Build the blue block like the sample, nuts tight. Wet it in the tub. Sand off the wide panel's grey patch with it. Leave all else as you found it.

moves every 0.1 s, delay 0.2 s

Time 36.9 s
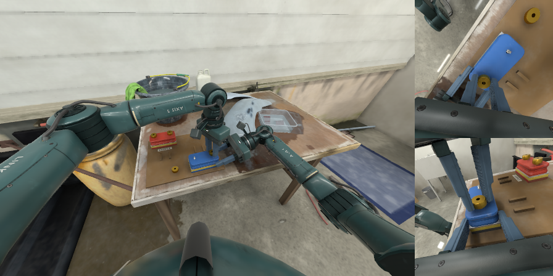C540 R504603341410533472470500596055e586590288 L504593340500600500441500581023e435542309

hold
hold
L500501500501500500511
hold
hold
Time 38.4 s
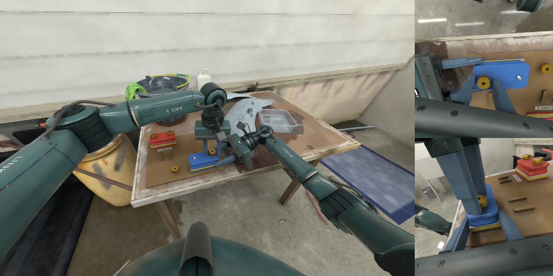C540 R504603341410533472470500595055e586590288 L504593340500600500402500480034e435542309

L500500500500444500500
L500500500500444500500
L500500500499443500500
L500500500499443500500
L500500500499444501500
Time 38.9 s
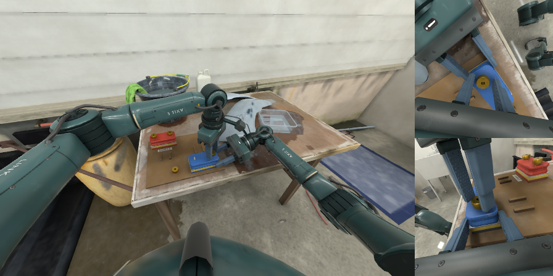C540 R506604340410533471469500595055e588591289 L506594339500600500468500405034e437545308

L500500500500444501500
L500500500500444500500
L500500500499443500500
L500500500499443500500
L500500500499444501500
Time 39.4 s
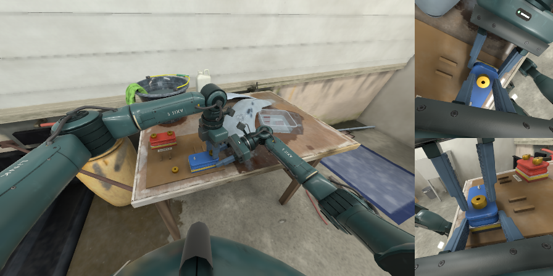C540 R508604338410533472470500595055e590591287 L508594338500600500565500424034e439546306

L500500500499444501500
L500500500500444500500
L500500500500443500500
L500500500499444500500
L500501500499444501500
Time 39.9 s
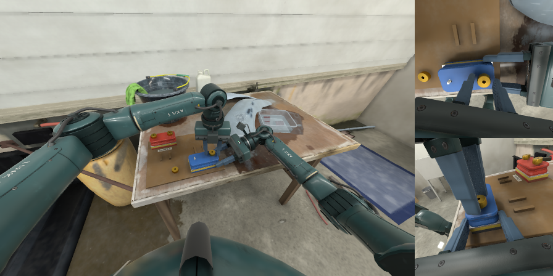C540 R508604338410533472470500595055e590591287 L508594338500600500598500518034e439547306

L500501500499444501500
L500500500499443500500
L500500500499443500500
L500500500499444501500e501508499
L500500500500448501476
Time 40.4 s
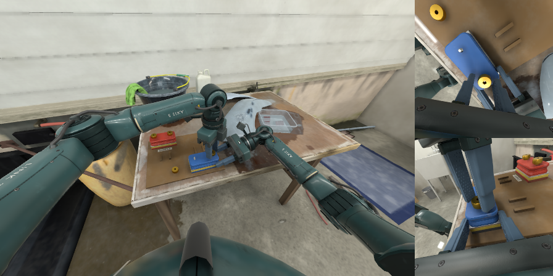C540 R508604338410533472470500595055e590591287 L508595338500600500534500594034e440549306

L500500500500467501500
L500499500500487500500
hold
L500500500500504500500
L500500500500523500500
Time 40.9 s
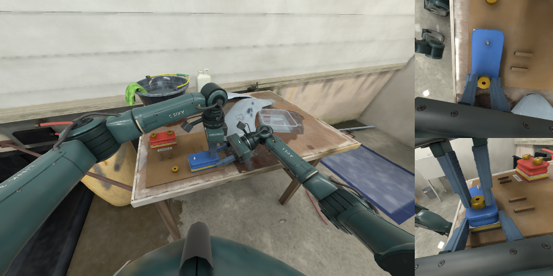C540 R507602340410533471469500595055e589590289 L507593339500600500484500599023e439549308

L500500500500544499500
L500500500500555499500
L500500499501556500500
L500500499501556500500
L500500500501557499500
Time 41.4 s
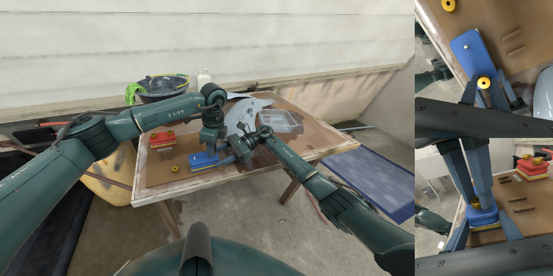C540 R504603340410533472470500595055e586590288 L504593340500600500556500583023e436548309

L500500500500557499500
L500500500501557499500
L500500500501556499500
L500500500501556499500
L500500500501556499500
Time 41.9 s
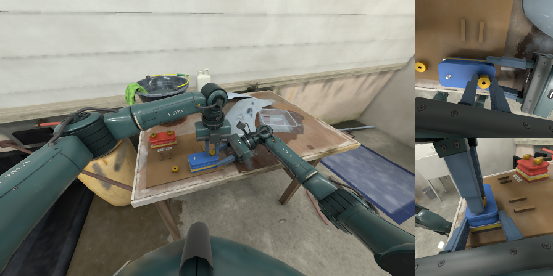C540 R507602340410533471469500595055e589590289 L507593339500600500600500495023e439545308

L500500500501557499500
L500500500500557499500
L500500500500556500500
L500500500501557500500
L500500500501557499500
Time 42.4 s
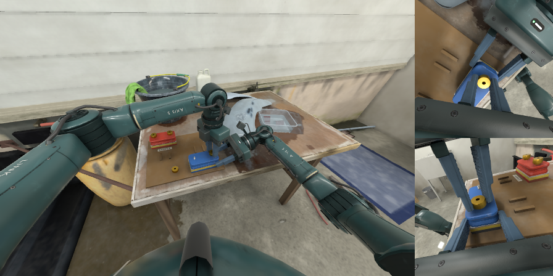C540 R504603340410533472470500595055e586590288 L504593340500600500546500411023e435544309

L500500500500556499500
L500500500501556500500
L500500500501556500500
L500500500501556500500
L500500500501556499500
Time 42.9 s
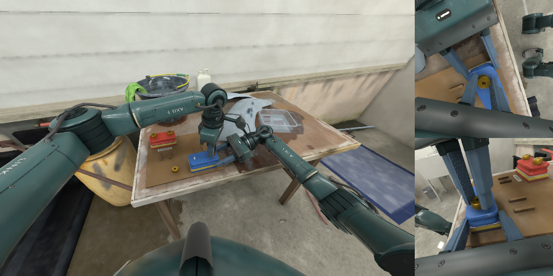C540 R504603340410533472470500595055e586590288 L504593340500600500446500416023e435543309

L500500500501557499500
L500500500501556499500
L500500500501556500500
L500500500501557500500
L500500500501557499500
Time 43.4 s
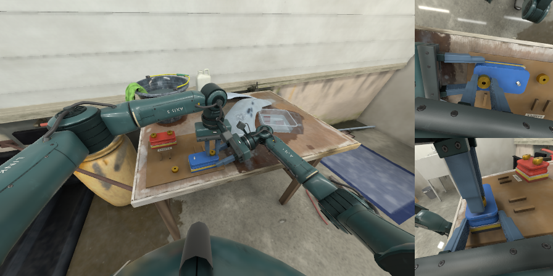C540 R507602340410533471469500595055e589590289 L507593339500600500400500502023e438542308

L500500500500556499500
L500500500500553500500
L500500500500534500500
hold
hold
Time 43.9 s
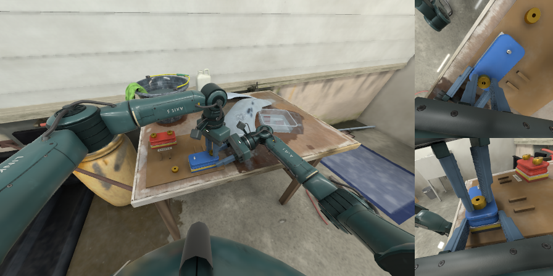C540 R504603340410533472470500595055e586590288 L504593340500600500441500581023e435542309

L500500500500500500500
L500500500500500500511
hold
hold
hold
L500500500500496500500
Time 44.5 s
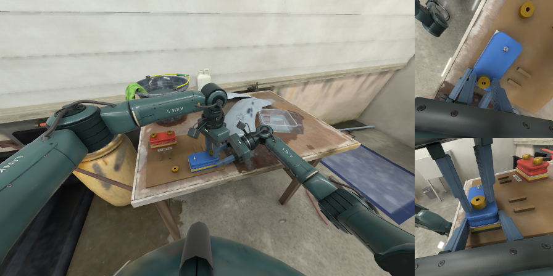C540 R504603340410533472470500595055e586590288 L504593340500600500442500582034e435542309

L500500499500477500500
L500500499500456500500
L500500500499446500500
L501500500499444500500
L501500500499443500500
